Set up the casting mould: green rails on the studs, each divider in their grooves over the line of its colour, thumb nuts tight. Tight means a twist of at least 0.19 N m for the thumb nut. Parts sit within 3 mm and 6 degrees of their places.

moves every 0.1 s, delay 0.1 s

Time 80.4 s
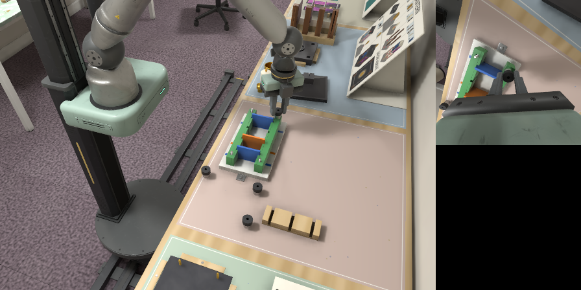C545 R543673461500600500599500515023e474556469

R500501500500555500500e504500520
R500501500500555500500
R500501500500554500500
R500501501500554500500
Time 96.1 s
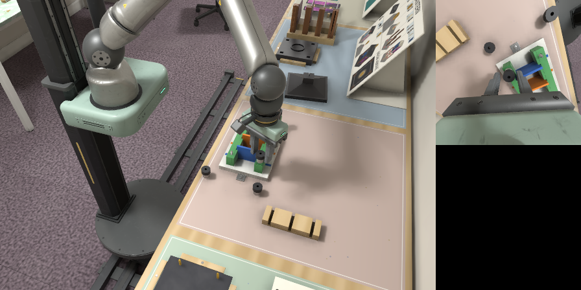C545 R527673416500600500422500562036e487566482

R499500500500446500500e490491486
R500500500500445500500
R500500500500445500500
R500499500500446500500
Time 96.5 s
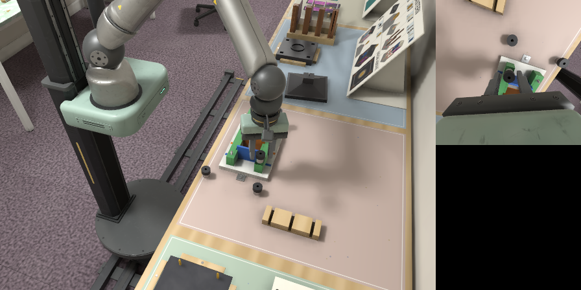C545 R527673416500600500401500483036e482561475

R499500500500446500500
R500500500500446500500
R500500500500446500500e492496487
R500500500500445500500
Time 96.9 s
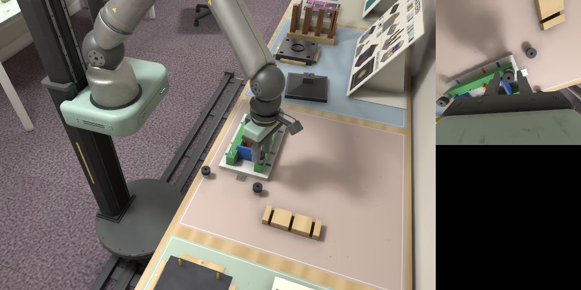C545 R527673416500600500446500416036e477558468

R500500500500445500500
R500500500500446500500
R500500500500446500500
R500500500500445500500
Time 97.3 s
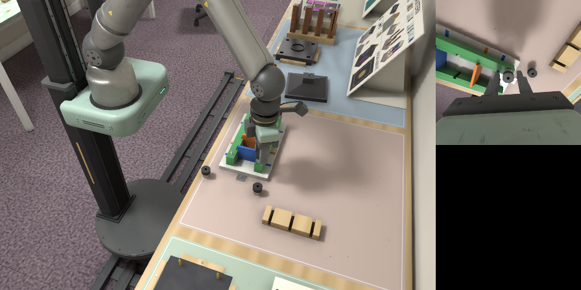C545 R527673416500600500526500403036e473557461

R500500500500445500500
R500500500500446500500e493499489
R499500500500446500500
R500500501500446500500
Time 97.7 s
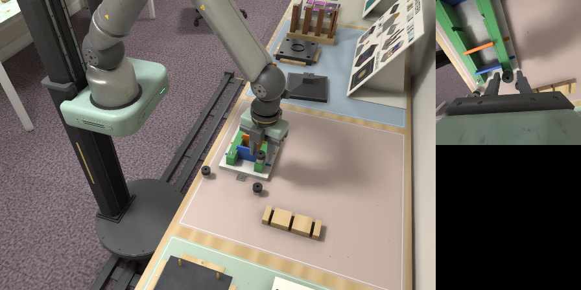C545 R527673416500600500589500455036e469556455

R500500500500452500500
R500500500500460500500
R500500500500477500500
R500500500500492500500
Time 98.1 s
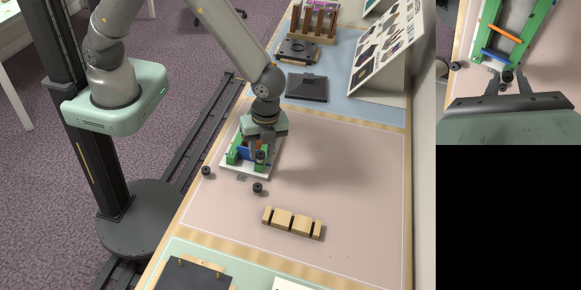C545 R527673416500600500595500530036e465556449

hold
R499500500500501500464
hold
hold
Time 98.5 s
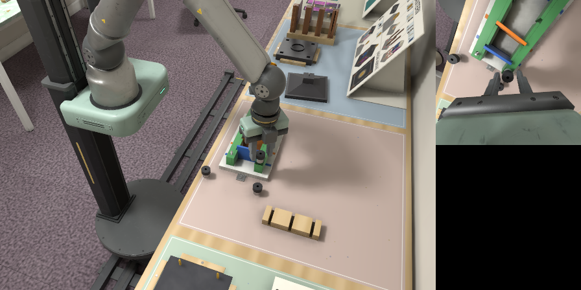C545 R526673416500600500595500532024e465556449

hold
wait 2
R501500500500523500500
R501500500500546500500
R501500500500554500500
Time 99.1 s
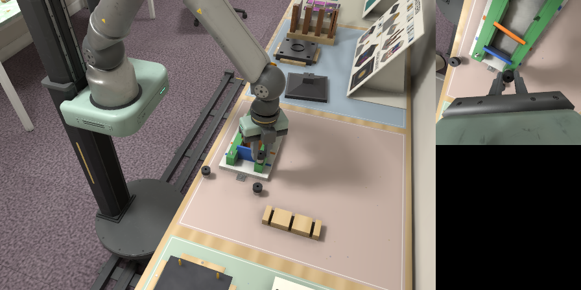C545 R526673416500600500598500518024e466556450

R501500500500555500500
R501500501500555500500e510501517
R501500500500555500500
R501500500500555500500
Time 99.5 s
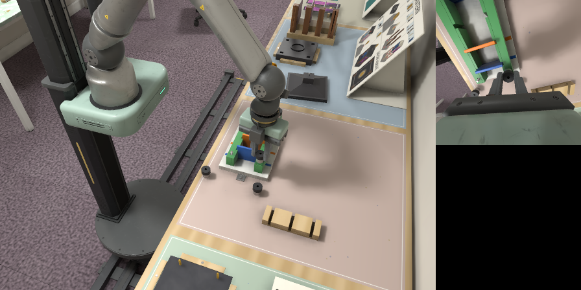C545 R526673416500600500574500432024e471556458

R501500500500555500500
R501500500500555500500
R501500500500555500500
R501500500500555500500e512505518
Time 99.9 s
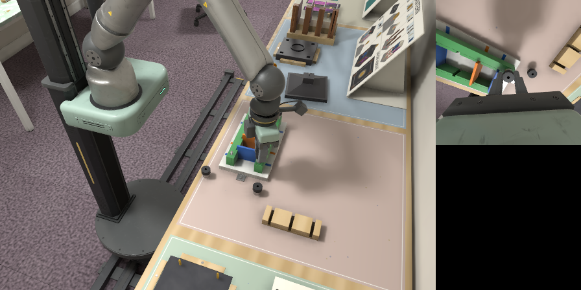C545 R526673416500600500499500400024e474557464

R501500500500555500500
R501500500500555500500
R501500500500555500500
R501500500500555500500
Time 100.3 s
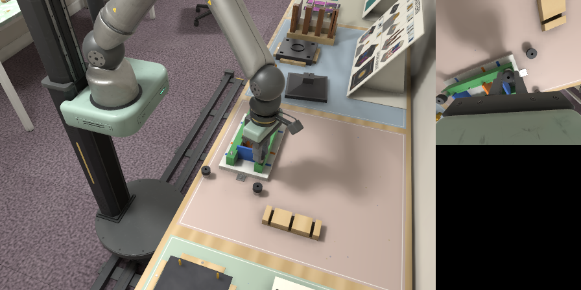C545 R526673416500600500432500426023e478559470

R501500500500555500500
R501500500500554500500
R501500500500554500500e513511518
R501500500500555500500
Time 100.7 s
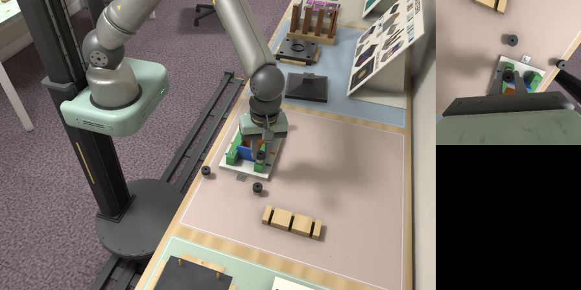C545 R526673416500600500401500511023e484563478

R501500500500555500500
R501500500500555500500
R501500500500554500500
R501500500500548500500
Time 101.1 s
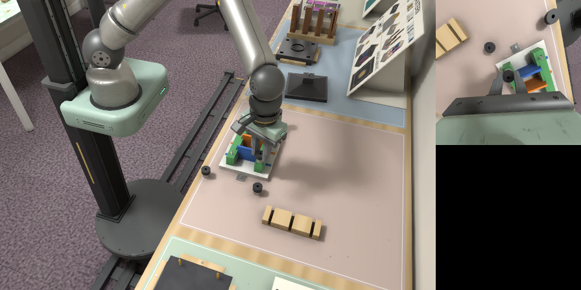C545 R526673416500600500442500581023e489568485

R501500500500540500513e511513513
R501500500500524500500
hold
hold
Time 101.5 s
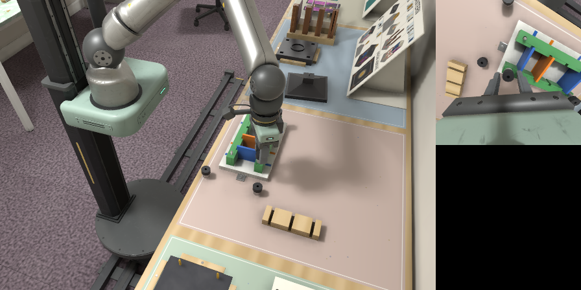C545 R527673417500600500486500599036e491572488

R499500500500496500500
R500500501500477500500
R500500500500456500500
R500500499500447500500
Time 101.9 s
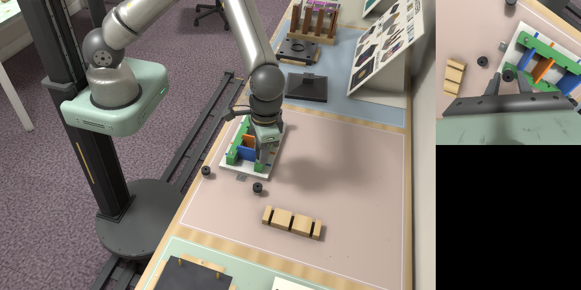C545 R527673417500600500472500596036e491570487

R500500500500445500500
R500500500500445500500
R500500500500446500500
R500500500500446500500e490491487
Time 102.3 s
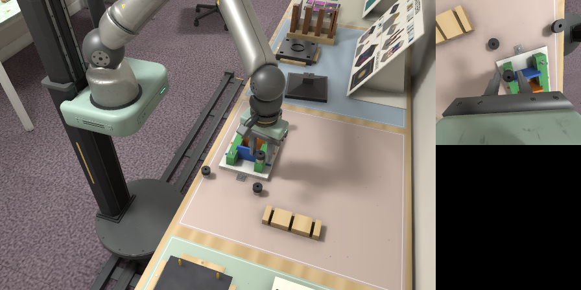C545 R527673416500600500410500544036e485564480

R500500500500445500500
R499500500500445500500
R500499500500446500500
R500500500500446500500
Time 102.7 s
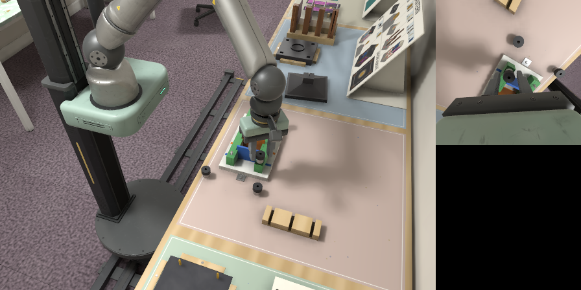C545 R527673416500600500411500454036e479560471

R500500500500446500500
R499500500500445500500e491496488
R500500500500445500500
R500500500500446500500
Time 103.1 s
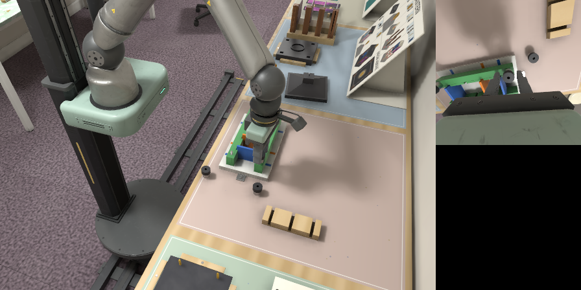C545 R527673417500600500475500403036e475558465

R500500500500446500500
R500500500500446500500
R500500500500445500500
R500500500500445500500
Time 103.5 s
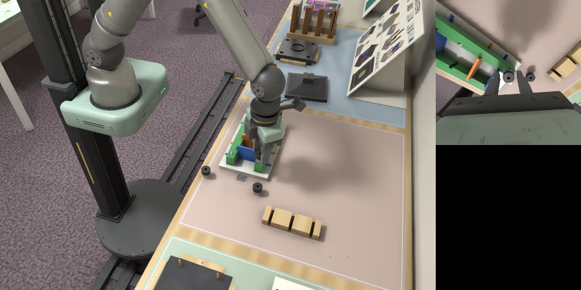C545 R527673416500600500546500411036e472557460

R500500500500446500500
R500500500500446500500
R500500500500447500500e493499489
R500500500500452500500
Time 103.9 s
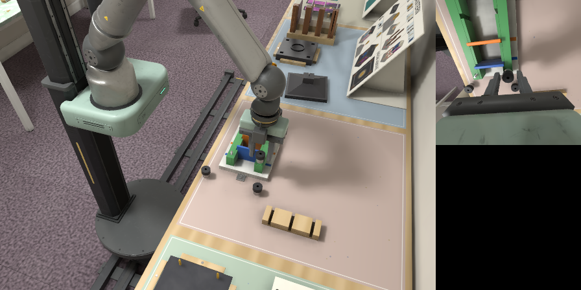C545 R527673416500600500597500474036e468556453

R500500500500459500500
R500500500500476500500
hold
hold
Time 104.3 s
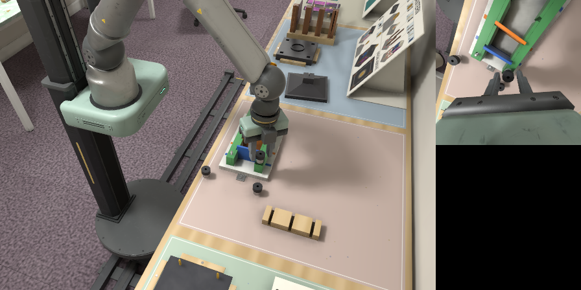C545 R527673416500600500595500532036e465556449

R500500500500500500464
hold
R500500500
hold
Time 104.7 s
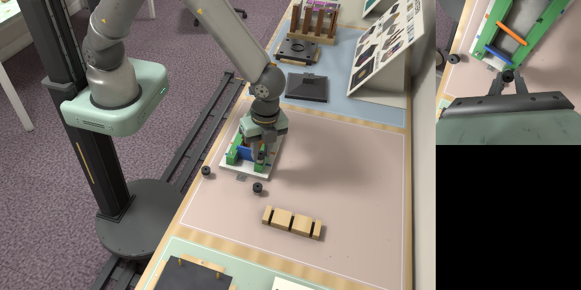C545 R526673416500600500594500533024e465556449

hold
hold
R501500501501523500500
R501500501500547500500
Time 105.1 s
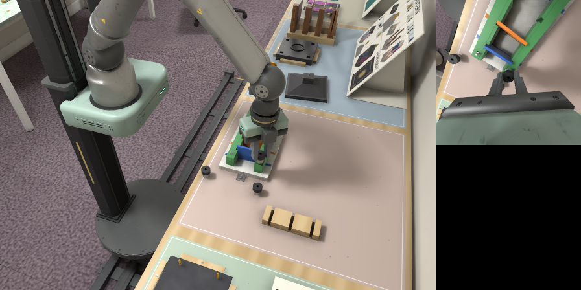C545 R526673416500600500594500533024e465556449

R501500501500554500500
R501500501500555500500
R501500501500555500500e510501517
R501500501500555500500
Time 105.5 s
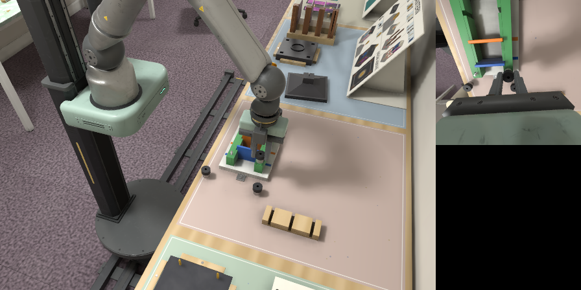C545 R526673416500600500591500459024e469556454

R501500501500556500500
R501500501500556500500
R501500501500555500500
R501500501500555500500
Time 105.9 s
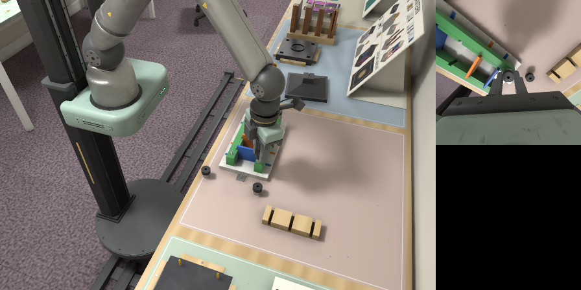C545 R526673416500600500530500405023e473557461

R501500500500555500500e512504518
R501500500500555500500
R501500500500555500500
R501500500500555500500
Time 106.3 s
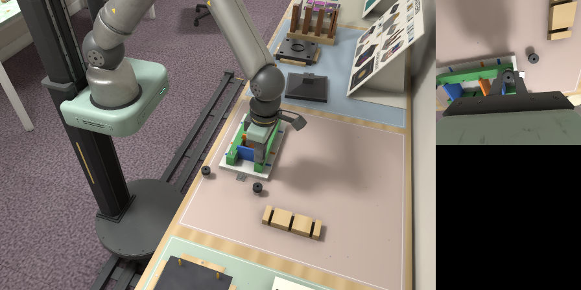C545 R526673416500600500440500420023e478559469

R501500500500555500500
R501500500500554500500
R501500500500554500500
R501500500500555500500e513511518
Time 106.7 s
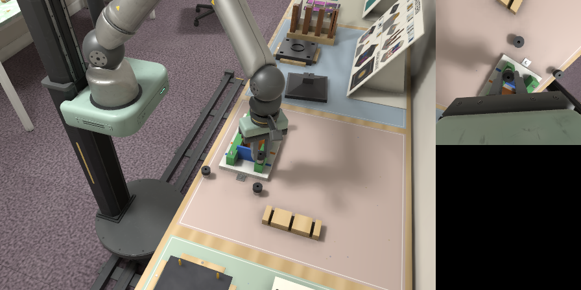C545 R526673416500600500402500480023e481561474

R501500500500555500500
R501500500500555500500
R501500500500555501500
R501500500500553501500
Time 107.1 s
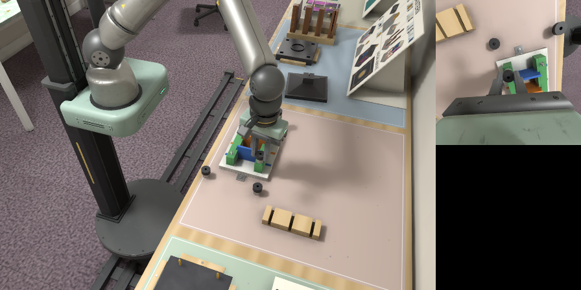C545 R526673416500600500426500568023e488567483

R501500500500548500500e512514515
R501500500500541500513
R501500500500524500500
hold
